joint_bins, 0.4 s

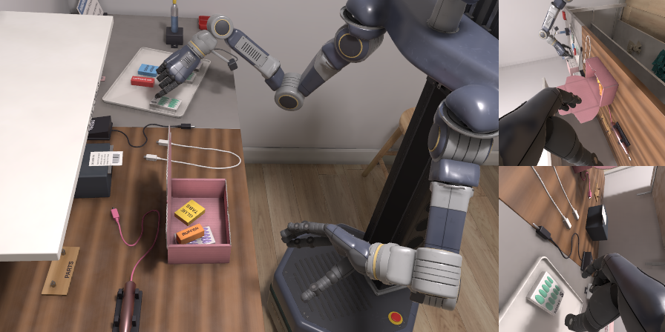R joints 54 37 -24 93 46 -82 -81, 549 -419 74, 49 -38 -79, 62 78 1, 45, tips 14 6 124, 15 88 125, 7 44 74, -10 40 66, -21 40 59. L joints 62 43 -20 98 88 -104 -112, 477 332 184, 83 -15 -53, 17 98 0, 96, tips 15 12 123, 21 -106 124, 4 -106 125, -13 -107 122, -28 -104 102. Torso joints 464. Base. Camera 802 763 904, -31 -66 -68, -94 34 10

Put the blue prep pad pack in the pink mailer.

144 165 145 53 165 125 58 119 128 128 128 128 128 128 128 128 128 128 128 128 128 128 128 128 128 128 128 128 128 128 255 128 128 128 128 128 128 128 128 128 128 128 128 128 128 128 128 128 128 128
